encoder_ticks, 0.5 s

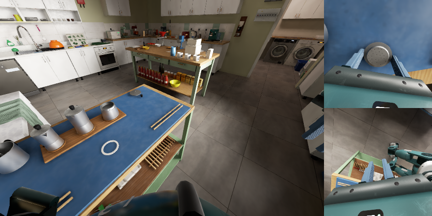R joints 0 133 10 121 -47 76 113, 331 -318 1092, -1 1 -100, -99 -11 1, 25. L joints 94 142 -107 106 -97 77 -91, 50 615 844, 0 0 -100, -84 -54 0, 78. Torso joints 371. Base. Head 11 39. Camera 114 16 1311, 77 15 -62, 19 -98 0
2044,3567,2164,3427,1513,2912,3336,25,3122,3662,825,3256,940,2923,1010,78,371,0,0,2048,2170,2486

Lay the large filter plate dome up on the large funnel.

2044,3566,2164,3427,1513,2912,3336,25,3095,3664,877,3270,968,2956,1012,68,371,0,0,2048,2170,2486
